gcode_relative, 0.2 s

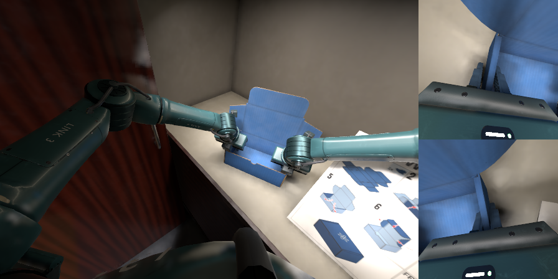R 542 -187 23, 47 -17 -87, -32 -95 1, 9. L 607 12 24, 47 -17 -87, -32 -95 0, 24. Base. Head 12 42. Camera 110 17 506, 72 15 -67, 20 -98 0

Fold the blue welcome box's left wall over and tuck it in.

T1 G91 G1 X-0.1 Y0.1 Z1.0 A0.0 B0.0 C0.0 S4.4
T2 G91 G1 X-8.0 Y2.9 Z24.6 A0.0 B0.0 C0.0 S28.4
